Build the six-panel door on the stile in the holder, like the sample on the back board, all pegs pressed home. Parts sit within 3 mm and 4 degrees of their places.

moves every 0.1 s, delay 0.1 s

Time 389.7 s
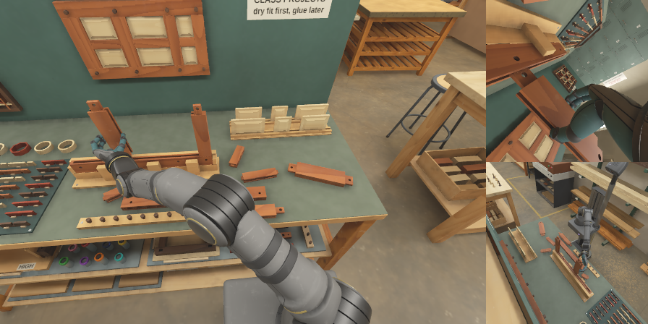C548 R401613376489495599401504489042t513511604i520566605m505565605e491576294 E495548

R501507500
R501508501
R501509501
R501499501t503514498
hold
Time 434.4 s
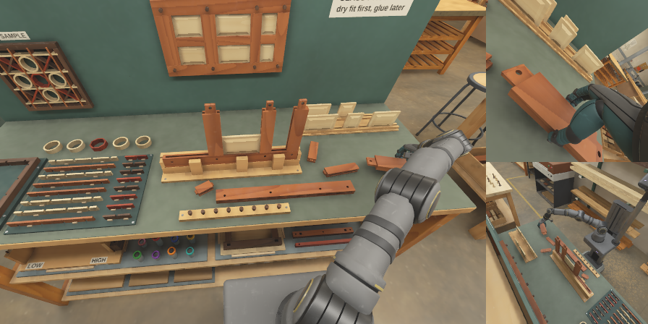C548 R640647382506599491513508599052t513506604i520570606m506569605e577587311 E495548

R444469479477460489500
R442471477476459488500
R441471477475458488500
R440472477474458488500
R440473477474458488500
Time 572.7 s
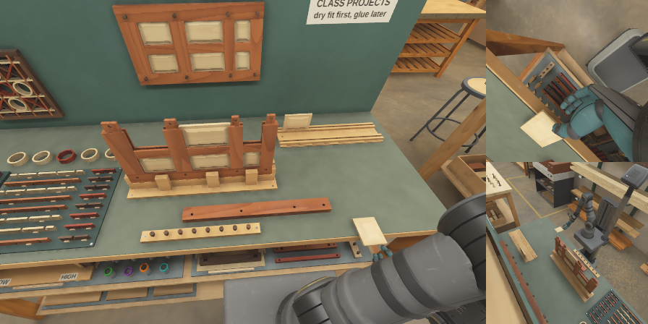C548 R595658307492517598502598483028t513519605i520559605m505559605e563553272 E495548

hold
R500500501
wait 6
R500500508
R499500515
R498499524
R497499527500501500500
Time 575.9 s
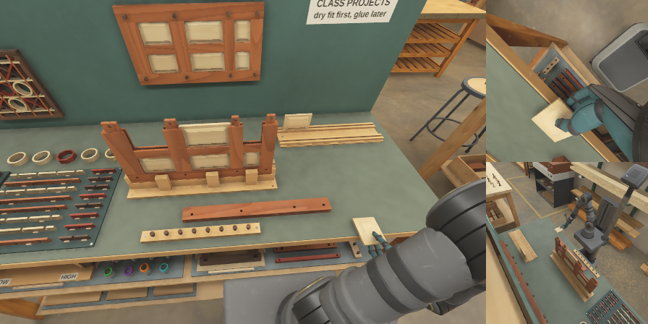C548 R594658318493517598502599483010t513528604i519551605m505550605e562553275 E495548

R507482502
R509467506499497497500
R506457512498492494500
R493454523496482488500
R477456533495472482500
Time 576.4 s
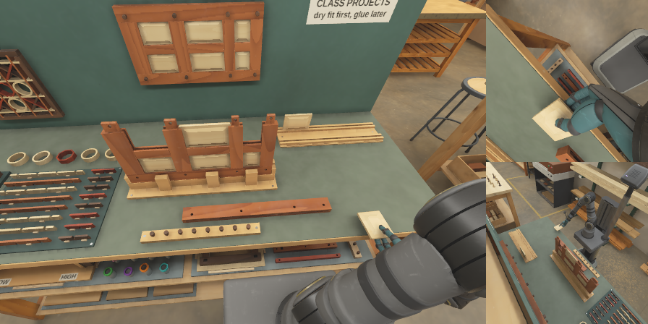C549 R597646322483521596511598481010t513528604i520551605m505550605e554550271 E495548

R464459541493465477500
R458460545493462474500
R456460545493461473500
R455459544494461473500
R454458542495460473500
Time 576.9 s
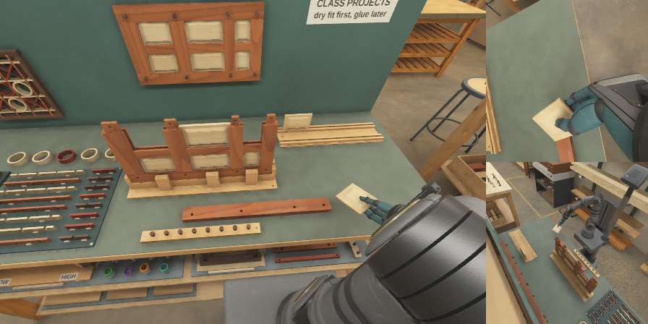C548 R578630339449542575552585488010t513528604i520551605m505550605e536546264 E495548

R453457539496460473500
R453456536498460473500
R452454532500461473500
R451453528502461473500e483503488
R451452525504461473500
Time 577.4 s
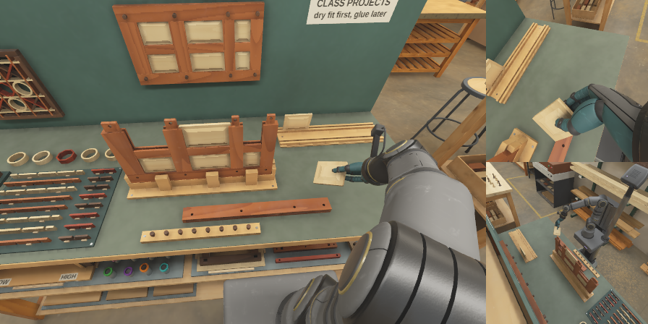C548 R558613351437565543577559523010t513528604i520551605m505550605e528547259 E495548

R450451523505460474500
R450451521506460474500
R449451519507460474500
R449452518507461474500
R447452518508461474500
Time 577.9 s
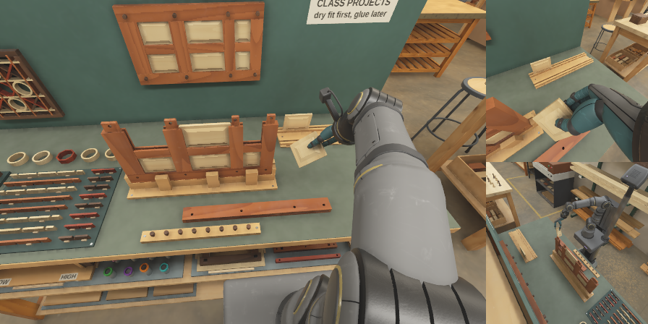C548 R541596357448583519571530564010t513528604i520551605m505550605e525548255 E495548

R447452518508461474500
R446453518508460474500
R445454518509461474500
R444454517509461474500
R445456518510462475500
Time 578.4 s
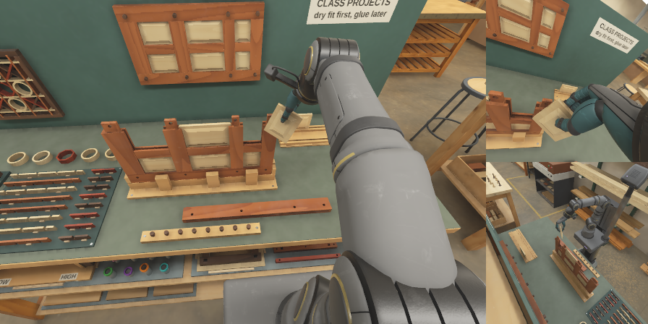C548 R520578364475596507532502595010t513528604i520551605m505550605e527547258 E495548

R448464521509464477500
R455477523508469480500
R469498521505479487500
R484516515503489493500
R495524508
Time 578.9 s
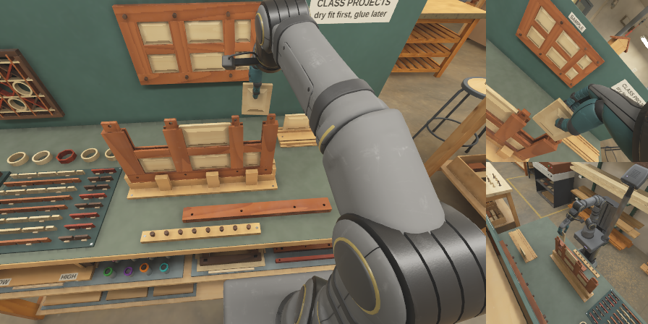C548 R504572372497599510493489599010t513528604i520551605m505550605e531546267 E495548

R500522503
R501514501
hold
hold
hold
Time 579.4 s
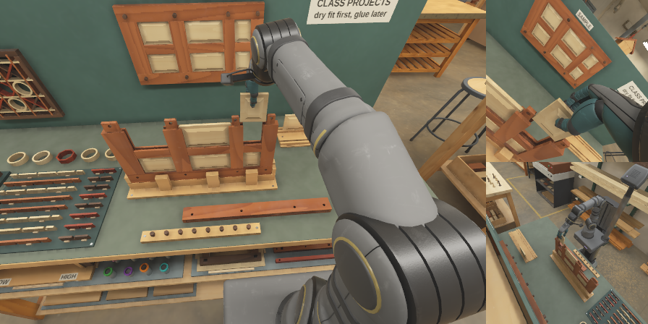C548 R504577372497599511493489599010t513528604i520551605m505550605e531546267 E495548

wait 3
R501501500500498501500
R502501499501496503500
R502503499501495504500
R502504499
R502505500
R503505501
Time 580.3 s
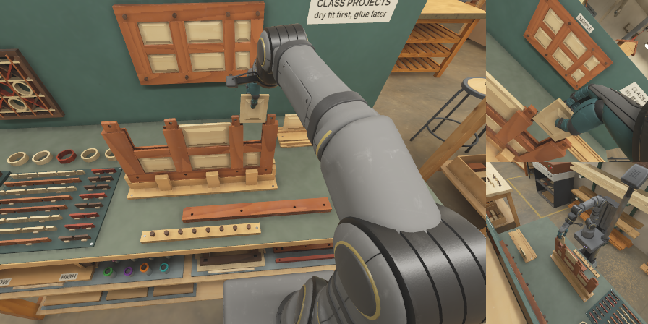C548 R504578372493599512489488599010t513528604i520551605m505550605e530546265 E495548

R503505501500500499500
R501505501500500497500
R498506500500500496500
R497506500500500495500
hold
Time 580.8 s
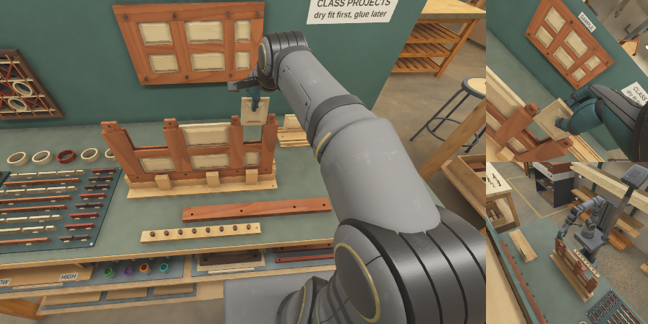C548 R505580372496599512488488599010t513528604i520551605m505550605e530546265 E495548

hold
hold
hold
R500507501
R500515501
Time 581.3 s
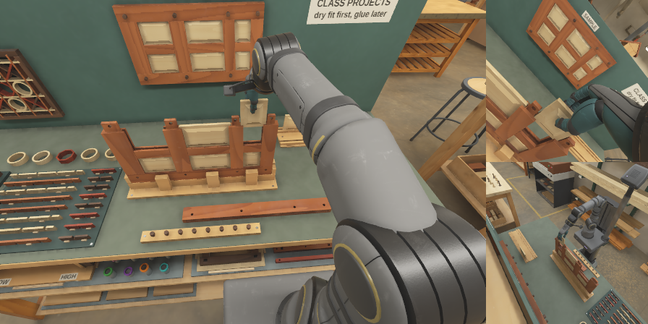C548 R504582372498599512488488599010t513528604i520551605m505550605e530546265 E495548

R500529501
R501538500
R501538500
R501532500t501520493
R501523500
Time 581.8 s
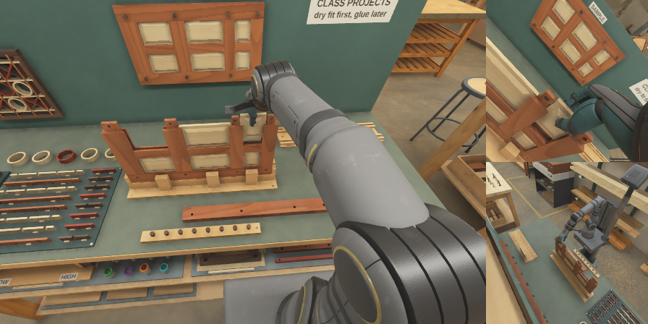C548 R504594372498599512488488599010t513528604i520551605m505550605e530546265 E495548

R501516500t500515495i499493498m500492497
R501510500t500505498i500498499m500497499
R500505501t500499500i500501500m500501500
Rt500499500i500501500
Rt500499500i500502500m500502500
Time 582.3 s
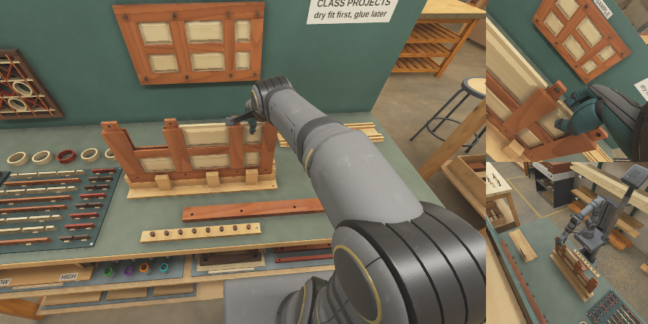C548 R504599372498599512488488599014t512526605i520552605m505552606e530546265 E495548

R501501501t500498500i500503500m500502500
Rt500495500i500506500m500507500
Rt500493499i500507500m500507499
Rt500495499i500504500
Rt500497500i500502500
hold
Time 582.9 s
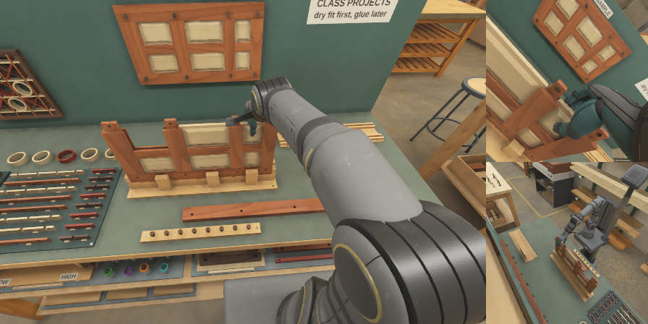C548 R504599372498599512488488599027t512519604i520559605m505559605e530546265 E495548

R500493500
R500485500
R501472494
R502461486
R506459477500500501500
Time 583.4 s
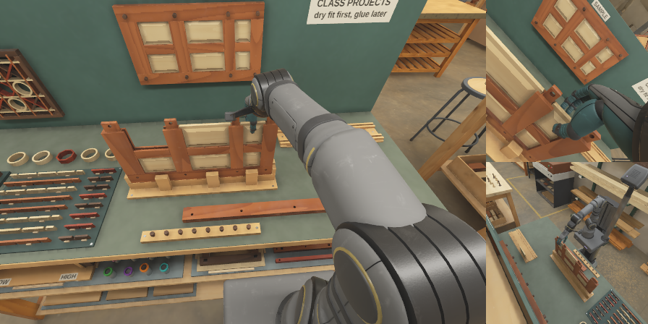C548 R504592370498599512488488599028t512519604i520559605m505559605e530546263 E495548

R511462472500500503500e490504468
R517471489500499505500
R523477518499499506500
R529488546499498506500
R535498564500497505500
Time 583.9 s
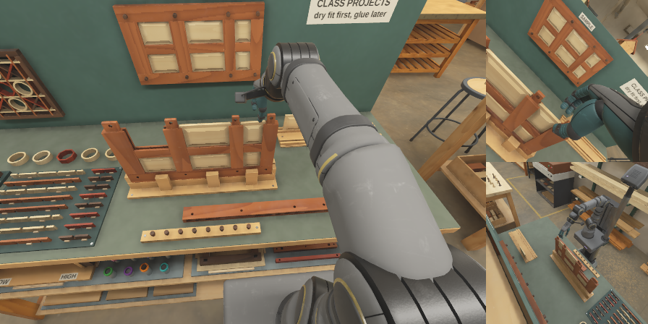C548 R510580370492599511488488598028t512519604i520559605m505559605e530546262 E495548

R540510569503496504500
R544519570505496502500
R546526568506496501500
R546532567507496500500
R546536565507497499500
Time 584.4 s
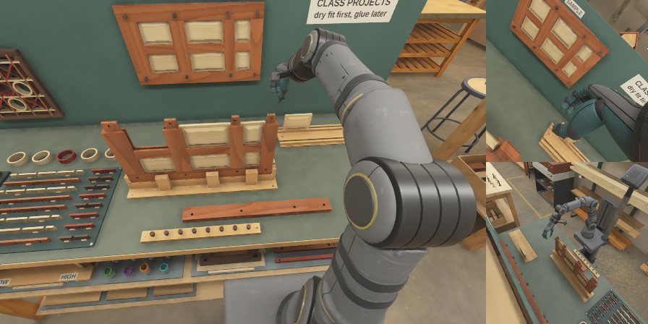C548 R528588399488598516482482597028t512519604i520559605m505559605e540550286 E495548

R545539563508499499500
R544543561508501498500
R542546560508503498500
R540549558508506497500
R537551557507508497500
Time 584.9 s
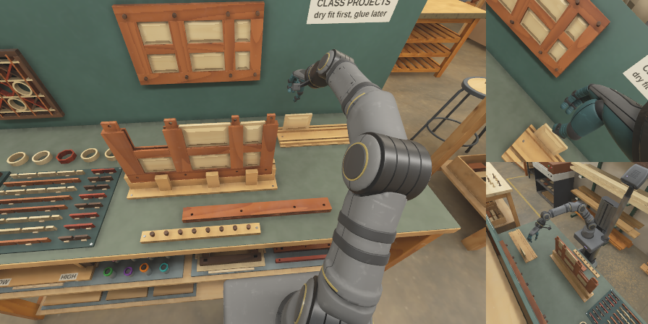C548 R545605423491596525484473595028t512519604i520559605m505559605e549564306 E495548

R534552553507509497500
R530553548507509497500
R524551537506508498500
R516547526
R509537514503503499500
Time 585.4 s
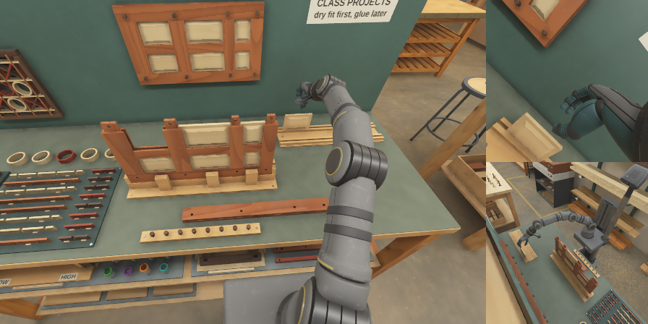C548 R556625438497595532492467594028t512519604i520559605m505559605e551583321 E495548

R504527507
R501516502
hold
hold
R500500500
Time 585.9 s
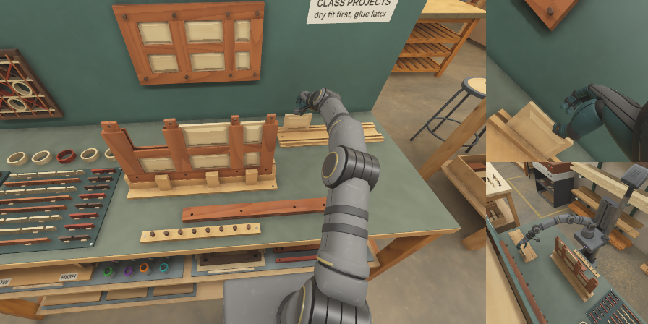C548 R556631440498594534493466594028t512519604i520559605m505559605e552586322 E495548

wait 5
R500499499
hold
hold
hold
R501507500
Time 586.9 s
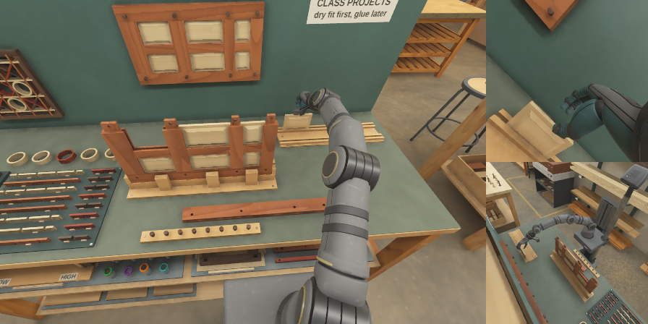C548 R556631439498594534493466594028t512519604i520559605m505559605e552586322 E495548

R501515500
R501525500
R500529500
R500528500
R500523500501500500500
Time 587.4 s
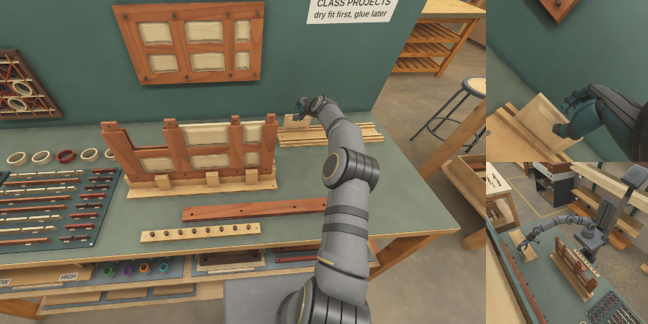C548 R556640440498594534493466594028t512519604i520559605m505559605e553589323 E495548

hold
R500507499
hold
Rt500504500i500498500m500498500
Rt500506500i500496500m500496500
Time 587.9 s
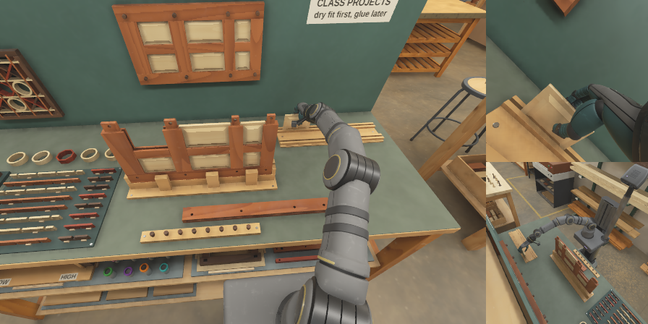C548 R556643439498594534493465594027t512519604i520559605m505559605e554590323 E495548

Ri500496500m500496500
Rt500505500i500496500m500496500
Rt500504500i500496500m500496500
Rt500504500i500496500m500496500
Rt500504500i500496500m500496500
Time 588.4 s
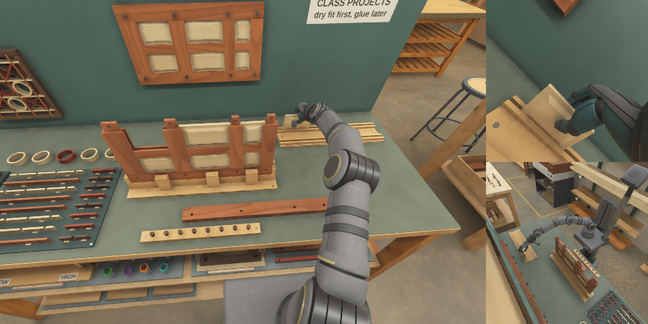C548 R556643439498594534493465594015t512526605i520553605m505553605e554590323 E495548

Rt500501500i501500500m501500500
Rt501506498i500498499m500498499
Rt501511496i499496498m500496498
Rt502514495i499494498m499494497
Ri499494498
Rt501512496
Rm500494498
hold
Ri499494498
hold
R500494500
R500485500
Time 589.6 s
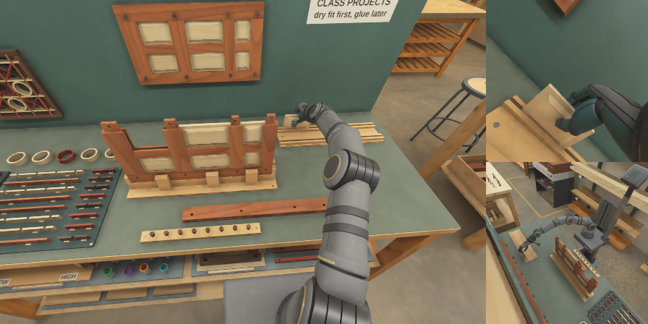C548 R556643439498594534493466594012t513528604i520552605m505552605e554590323 E495548

R497470498
R490454495499500500500
R477441489498500500500
R463435482497500499500
R451433477496500499500
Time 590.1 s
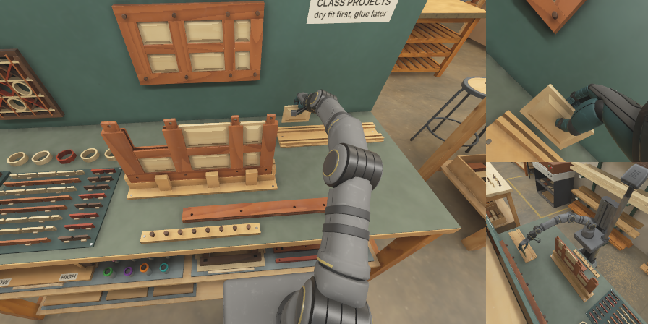C549 R552627437498594533492467594011t513528604i520552605m505552605e552581319 E495548

R446433473495500499500
R444433472494500499500
R444433471494500500500
R445433469494500500500
R446432468494500500500
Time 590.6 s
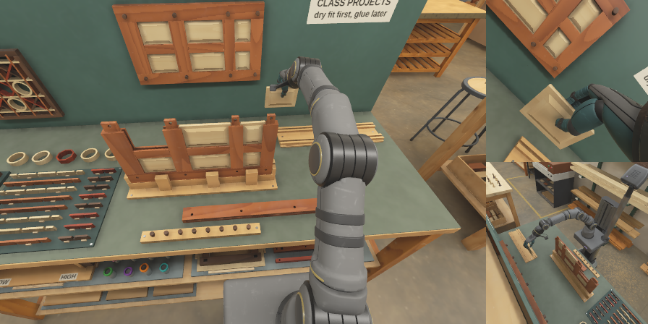C548 R527597425499597525492475596011t513528604i520552605m505552605e536565310 E495548

R446434466495500500500
R446435464496500500500
R444438461497500500500
R444440459
R447446460498500500500
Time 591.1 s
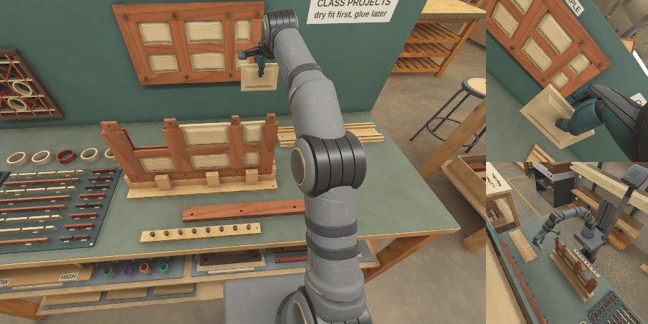C548 R507575412499598521492479597011t513528604i520552605m505552605e527560304 E495548

R454454464
R464465472
R475476480
R485486489
R493493494
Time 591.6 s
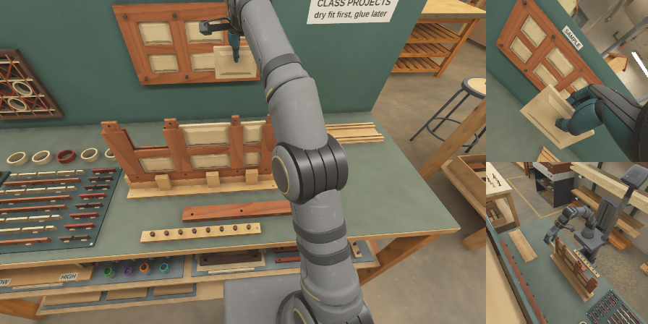C548 R492561401499598520492480598011t513528604i520552605m505552605e521561303 E495548

hold
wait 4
R502500501
hold
hold
hold
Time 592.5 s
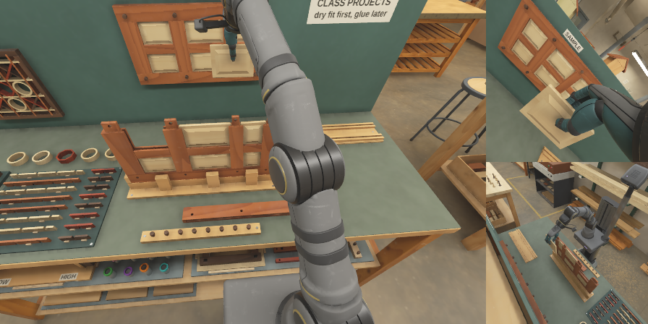C548 R492561400499598520492480598011t513528604i520552605m505552605e521561303 E495548

hold
B499503500
B495510500
B490522500
B484534500
B479544501
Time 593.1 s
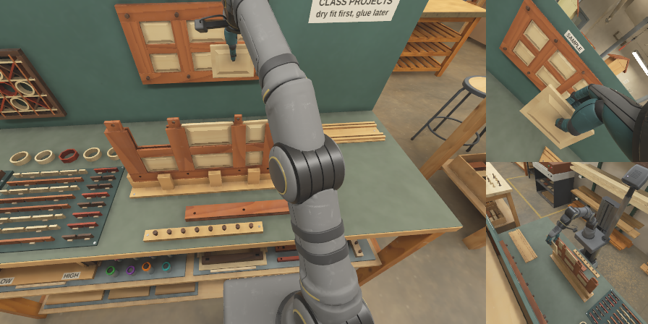C548 R489561399499598520492480598011t513528604i520552605m505552605e515561300 E495548

B475552501
B473558501
B471561500
B471562500
B471560500
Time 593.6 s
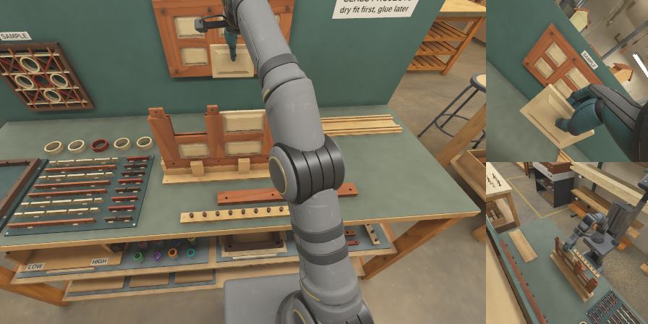C548 R486561396499598520493480598011t513528604i520552605m505552605e512561296 E495548

B474556501
Rm500494497 B477550501
B481541501
B485530500
B491518500
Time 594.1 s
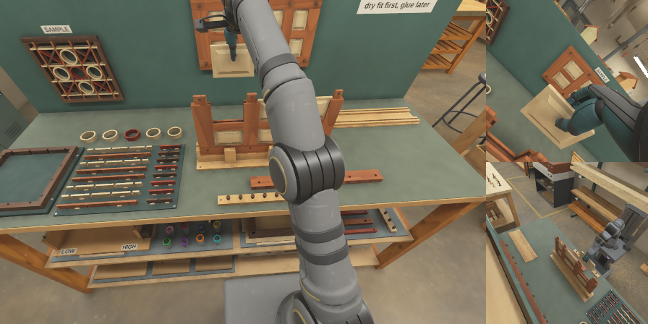C548 R491561399499598520491480598011t513528604i520552605m505552604e520561301 E495548

hold
hold
hold
hold
hold
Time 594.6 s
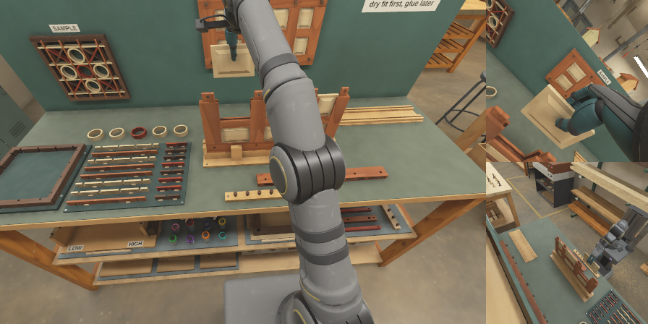C548 R494560399499598520492480598011t513528604i520552605m505552604e522560301 E495548

hold
hold
R501503500
R501508500501500500500
R502513500502500501500
R502517499503500501500
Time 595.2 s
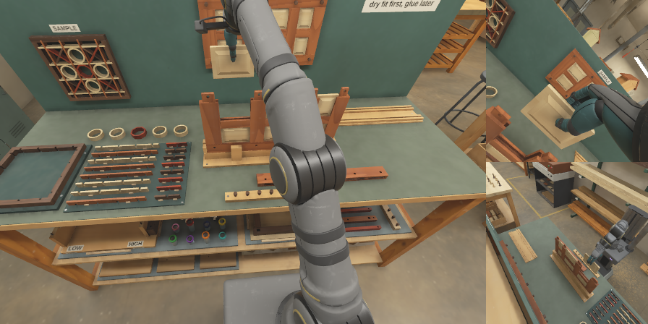C548 R493561399499598520492480598011t513528604i520552605m505552604e523558299 E495548

R503521498503500502500
R502525498503500501500
R502528498503500501500
R502530499
R501526500
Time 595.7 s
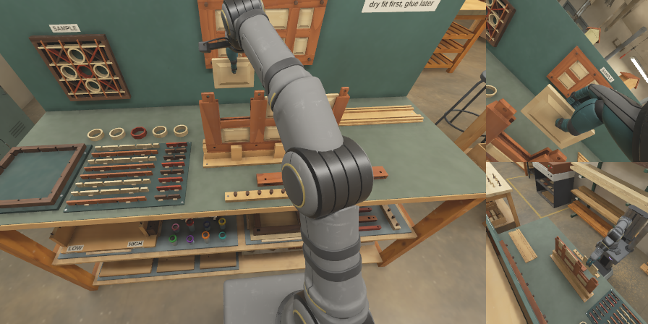C548 R494572399497597525492475597011t513528604i520552605m505552604e526552291 E495548

R501520500
hold
R501505500
hold
hold
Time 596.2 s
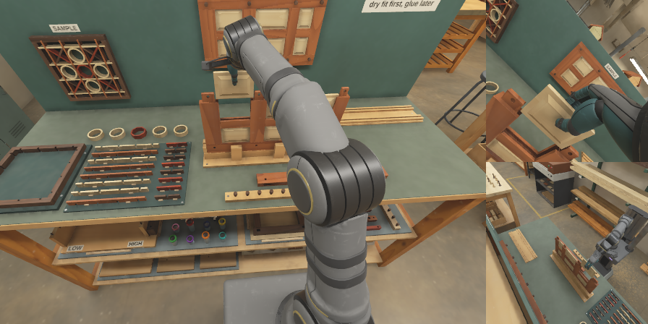C548 R494577399497597525492475597011t513528604i520552605m505552604e526551289 E495548

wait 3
R500500500500500499500
R499500500499500497500
R499502500
R500504500
R500505501500500499500
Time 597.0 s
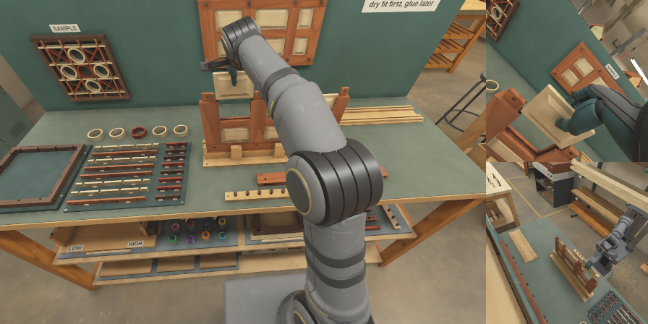C548 R493578399500597524492476597011t513528604i520552605m505552604e526552290 E495548

R499505500
R499504500
R501505500500500502500
R503506500500500503500
R504505500
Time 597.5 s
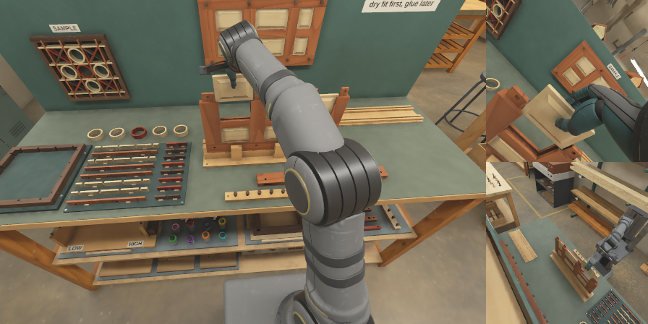C548 R493580399499597524492476597011t513528604i520552605m505552604e526552289 E495548

R503503500500500502500
hold
hold
hold
R501506500
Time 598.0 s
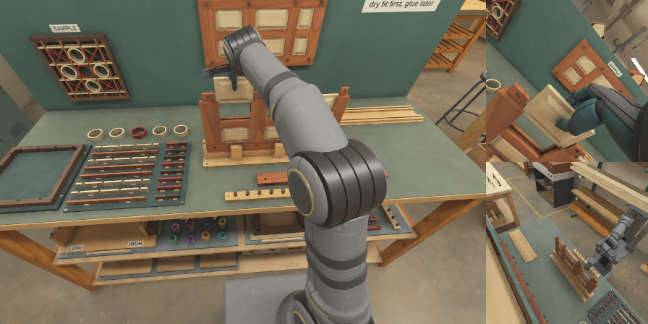C548 R494581399497597524492476597011t513528604i520552605m505552604e526551289 E495548

R501515500
R501529500
R501538500
R501538500
R501532500
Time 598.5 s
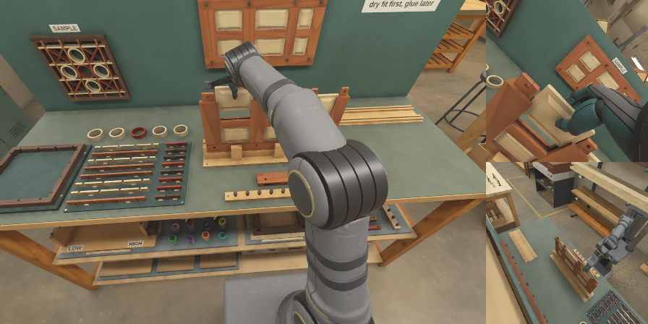C548 R494593399497597524492476597011t513528604i520552605m505552604e526551288 E495548

R500523500
R501517500t501509497i499496499m500496498
R501510500t500503500i500499500m500499500
R501506500t500499500i500501500m500501500
Rt500499500i500501500m500501500
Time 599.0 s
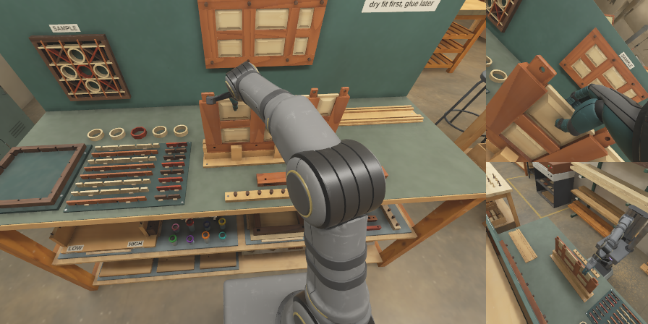C548 R494598399497597524492476597013t513527605i520553605m506552605e526551288 E495548

Rt500498500i500502500m500502500
Rt500498500i500502500m500502500
Rt500494500i500505500m500505500
Rt500494500
Rm500504500
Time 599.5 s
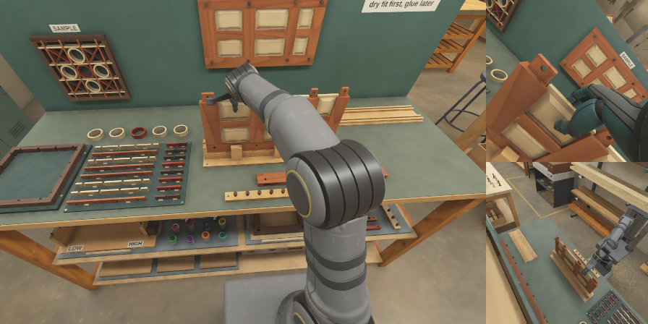C548 R494599399497597524492476597023t512522605i520557605m506557605e526551289 E495548

R501499501
R501492501i500501501m500501501
R501483500
R501470492i500501500
R503461481
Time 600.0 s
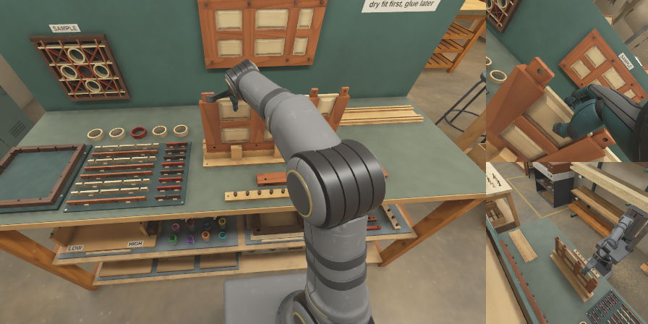C548 R494595398497597524492476597027t512520604i520559606m506559606e526551288 E495548

R510466466497499500500
R520481454494500499500t500499500m500501500
R537506457488500498500t500493500i500506500m500506500
R552529470483501497500t500488500i500512500m500512500
R564545484481501496500t500488500i500512500m500512500
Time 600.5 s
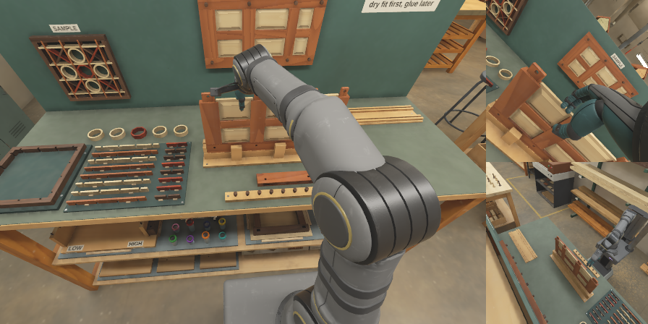C548 R505591383500599512492488599044t512512605i520568605m506568606e532547277 E495548

R569553493482500497500
R572555497486500499500
R573555498490500500500
R574555498494500501500
R574554496496500501500
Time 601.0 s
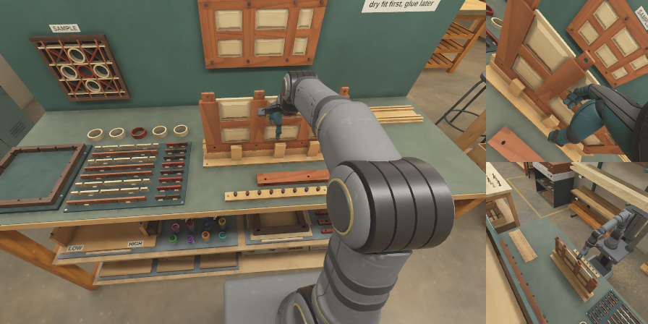C548 R533613381501600496492504600054t512506605i520573605m506573606e535547280 E495548

R575553493497500500500
R575551490
R575551487498501500500
R573550485
R561550487
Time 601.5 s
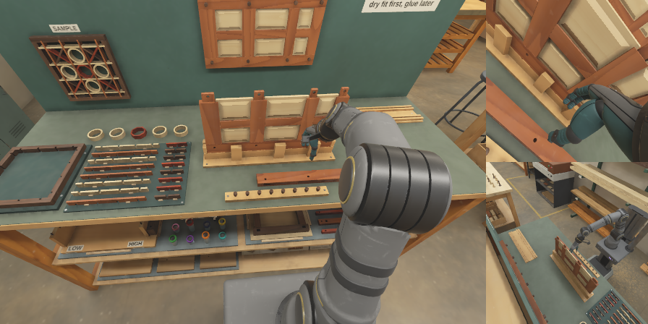C548 R560631377500600493493507599054t512506605i520573605m506573606e542550287 E495548

R544548490
R525540494
R512530497
R505518499500500499500
hold
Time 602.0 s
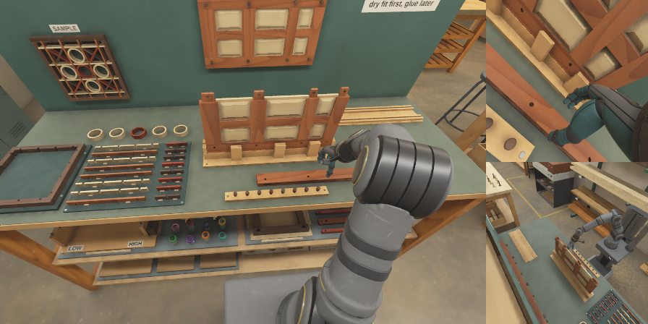C548 R571646374500600493493507599054t512506605i520573605m506573606e548554293 E495548

R500503500
hold
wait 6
R499499500
hold
hold
